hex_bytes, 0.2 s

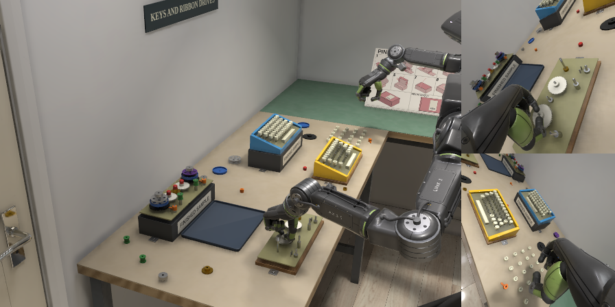R 565 692 2044, -1 100 0, -99 -1 -12, 10, tips 17 29 106, 17 65 108, 6 43 74, -10 40 66, -21 39 59. L 150 827 1250, 1 100 0, 53 0 -85, 3, tips 17 -33 107, 18 -57 109, 6 -44 64, -10 -42 57, -22 -41 53. Base. Camera 1687, 0 41 91, 100 0 0

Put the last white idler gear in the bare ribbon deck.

800800800800800800E4A800800800800800800800800800800800800800800800800800800800800800FFF7FF82D8127F57CC813800800800800800800800800800800800800
